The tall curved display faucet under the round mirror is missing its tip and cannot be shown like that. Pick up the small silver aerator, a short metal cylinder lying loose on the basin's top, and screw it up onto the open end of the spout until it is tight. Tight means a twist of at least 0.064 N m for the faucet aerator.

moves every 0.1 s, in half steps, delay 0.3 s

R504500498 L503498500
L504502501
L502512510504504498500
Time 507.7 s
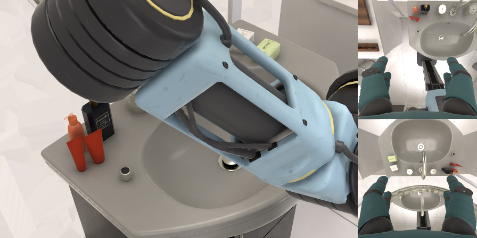C544 R508586472500600500430500429111t519434631i519566631m481566631r481434631e578553450 L476583397500600500570500571112t519566631i519434631m481434631r481566631e488547323

L502528525509510495500
L503550547516520490500
L505576569524528487500e470530520
L508598587534534484500e462542523
L513618602545538480500e455554522
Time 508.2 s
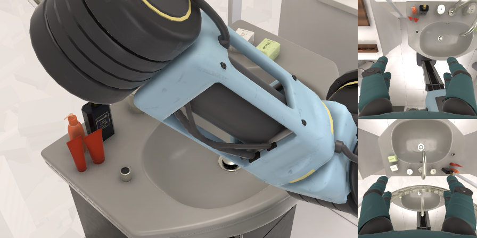C544 R508586471500600500430500429111t519434631i519566631m481566631r481434631e578553450 L476584397501600501571499571112t519566631i519434631m481434631r481566631e487548323

L523632613555542478500e448570522
L530642619563542478500e445584522
L539648619572538480500e445596519
L542648614582532483500e447608510
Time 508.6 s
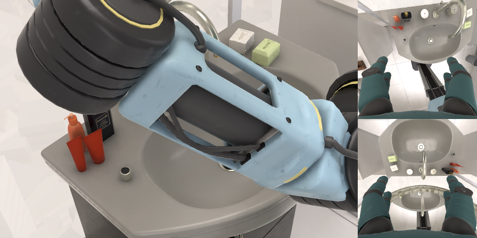C544 R508586472500600500430500429111t519434631i519566631m481566631r481434631e578553450 L477599411511598516581482555112t519566631i519434631m481434631r481566631e482553326

L546642604588522488500e452616504
L542634587590510495500e459626496
L532622564590494502500e468630486
L519614540586480510500e478630476
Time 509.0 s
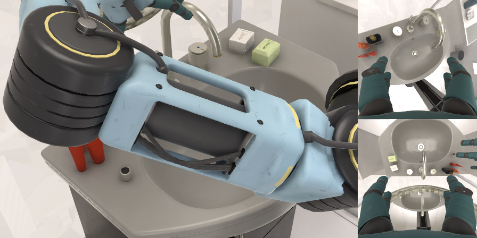C544 R508586472500600500430500429111t519434631i519566631m481566631r481434631e578553450 L482622431529585545587457525112t519566631i519434631m481434631r481566631e474567330

Re493506499 L505606512580466517500e489626467
L490598484569454527500e498620462
L476594454554444532500e508616457
L467588428540436536500e514604452
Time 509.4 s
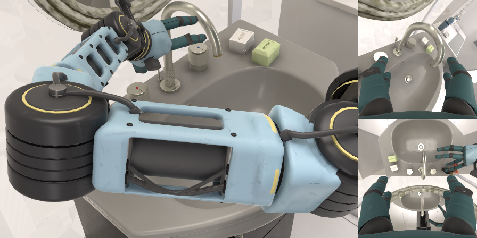C544 R507586472500600500430500429111t519434631i519566631m481566631r481434631e579552450 L488642444531555578587451501112t519566631i519434631m481434631r481566631e468586329

L462584405525432539500e520592449
L463576388513430540500e523578451
L465570377501434540500e524564452
L469560375492438538500e525554455
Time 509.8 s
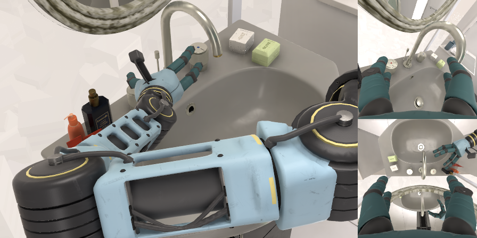C544 R508586471500600500430500429111t519434631i519566631m481566631r481434631e578553450 L484656440501528596592463510112t519566631i519434631m481434631r481566631e468603322

L475548380486444532500e522542461
L482538391484452528500e520534467
L488528409485462521500e516524474
L494520432487472515500
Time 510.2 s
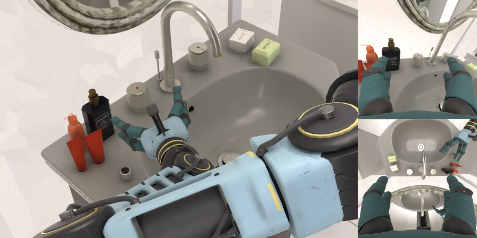C544 R508586471500600500430500429111t519434631i519566631m481566631r481434631e578553450 L478666425466520592590479538112t519566631i519434631m481434631r481566631e472614314

L498512456491482511500
hold
hold
hold
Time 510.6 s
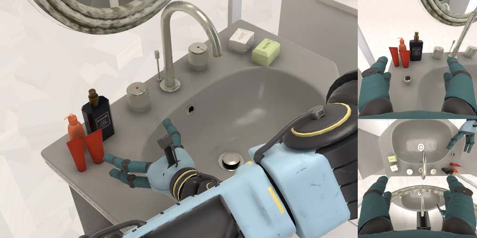C544 R508586471500600500430500429111t519434631i519566631m481566631r481434631e578553450 L474673406440521578579497562112t519566631i519434631m481434631r481566631e475619309

hold
hold
hold
hold
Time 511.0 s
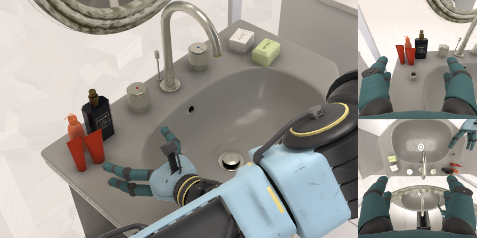C544 R508586471500600500430500429111t519434631i519566631m481566631r481434631e578553450 L474674403437521574576500565112t519566631i519434631m481434631r481566631e475620309

L504496501
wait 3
L496510502t500497500i500504500m500504500r500496500
L491522505t500488500i500512500m500512500r500488500
L481536510t500488500i500512500m500512500r500488500
L473548514t500489500i500511500m500511500r500489500
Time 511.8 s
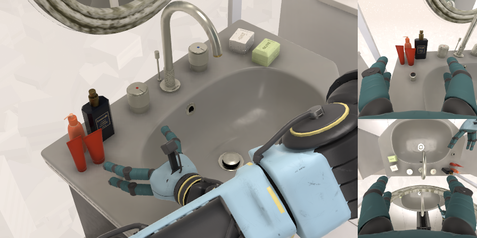C544 R508586471500600500430500429111t519434631i519566631m481566631r481434631e578553450 L474674404437521574576500565112t519566631i519434631m481434631r481566631e475620309

L469552518t500489500i500511500m500511500r500489500
L469550521t500489500i500511500m500511500r500489500
L472542521t500489500i500511500m500511500r500489500
L476536519t500489500i500511500m500511500r500489500
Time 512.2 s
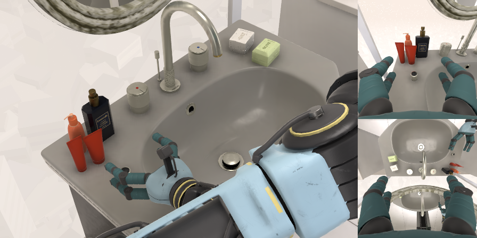C544 R508586471500600500430500429111t519434631i519566631m481566631r481434631e578553450 L471678405437521575576500565091t519553631i519446631m481446631r481554631e475621311

L483526517t500499500i500506500m500506500r500494500
L488520514t500494499i500510499m500510499r500490499
L493512512t500496500i500504500m500504500r500496500
L495506506t500498500i500501500m500501500r500499500
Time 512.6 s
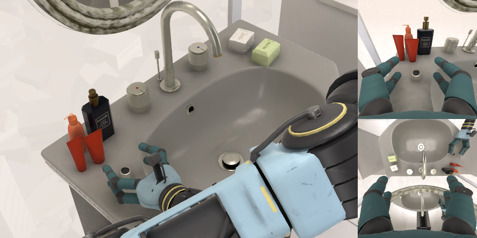C544 R508586471500600500430500429111t519434631i519566631m481566631r481434631e578553450 L466686408437521575576500565065t519540631i519458631m481458631r481542631e475625315

L499502504t500490499i500515498m500515498r500485498
Lt500499500i500501500m500501500r500499500
hold
hold
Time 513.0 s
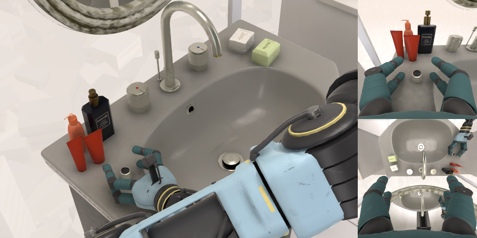C544 R508586471500600500430500429111t519434631i519566631m481566631r481434631e578553450 L464689410437521575576500565054t519535631i519465631m481465631r481535631e476626318

hold
hold
Lm500508500r500492500
Lm500506502r500494502
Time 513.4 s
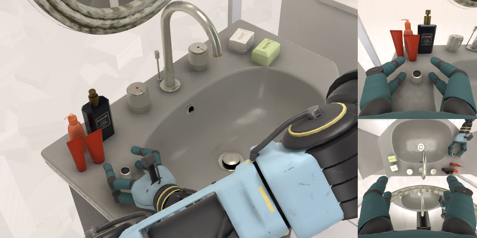C544 R508586471500600500430500429111t519434631i519566631m481566631r481434631e578553450 L464689411437521575576500565050t519534631i519467631m481467631r481533631e475626318

Lm500514498r500486498
Lm500514497r500486497
Lm500514497r500486497
Lm500513496r500487496
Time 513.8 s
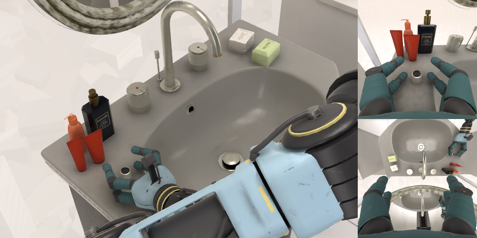C544 R508586471500600500430500429111t519434631i519566631m481566631r481434631e578553450 L464689411437521575576500565052t519534631i519466631m481472632r481528632e475626318

Lm500513495r500487495
Lm500513495r500487495
hold
hold
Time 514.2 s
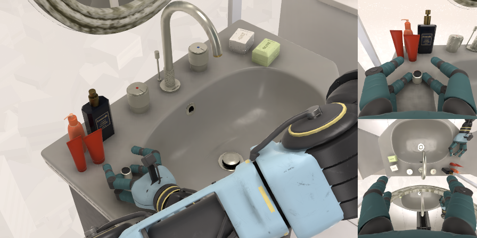C544 R508586471500600500430500429111t519434631i519566631m481566631r481434631e578553450 L464689411437521575576500565052t519534631i519466631m481483629r481517630e475626318

L503492500
L504484498
L508470499
L513458500501500498500
L520450504508500494500
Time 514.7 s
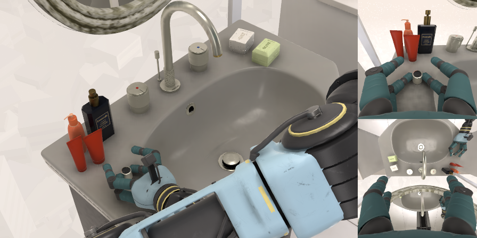C544 R508586471500600500430500429111t519434631i519566631m481566631r481434631e578553450 L464689411437521575576500565052t519534631i519466631m481484629r481516629e475626318

L529446506514502486500
L539448512529504469500
L547452516541506454500
L553458521554508436500e502494486
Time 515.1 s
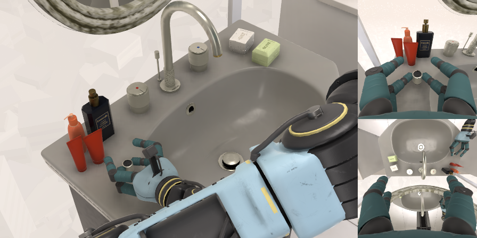C544 R508586471500600500430500429111t519434631i519566631m481566631r481434631e578553450 L466682411437521575576497565052t519534631i519466631m481484629r481516629e475624316

L559466523562508424500e503500490
L565472528565512414500e504506495
L568478531564512408500e506512500
L573482535560514404500e506516505
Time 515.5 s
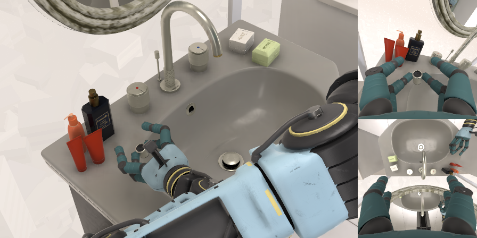C544 R508586471500600500430500429111t519434631i519566631m481566631r481434631e578553450 L473675413445519581573464558052t519534631i519466631m481484629r481516629e475622313

L576486537557516401500e507522511
L577492542551518399500e507526516
L576496543547520398500e508528522
L575498547542522397500e509530526
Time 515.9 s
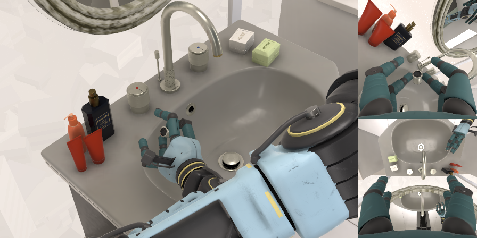C544 R508586471500600500430500429111t519434631i519566631m481566631r481434631e578553450 L484672419458513590545417533052t519534631i519466631m481484629r481516629e476624312

L574502549539524394500e510530532
L572504551535524393500e510532537
L570508551529526391500
L564508554523528392500
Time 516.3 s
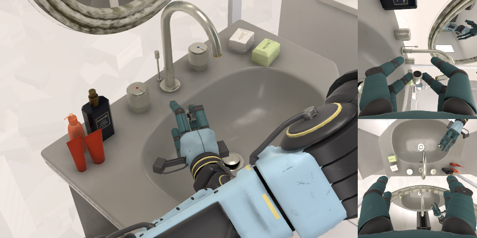C544 R508586471500600500430500429111t519434631i519566631m481566631r481434631e578553450 L496671426474507596494400506052t519534631i519466631m481484629r481516629e477628315

L559508555519530390500
L552510557513532391500
L546510557509534390500e505512559
L536508554503534390500e501502564
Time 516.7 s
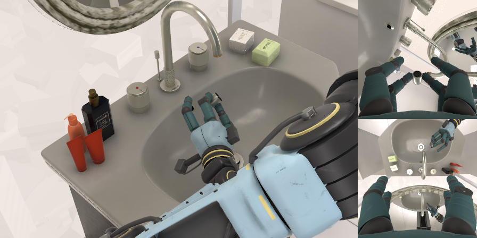C544 R508586471500600500430500429111t519434631i519566631m481566631r481434631e578553450 L507672435491500600439421495052t519534631i519466631m481484629r481516629e479633321

L528508550501536393500e499494567
L519506542496532405500
L513504537494528420500
L507502529495522441500
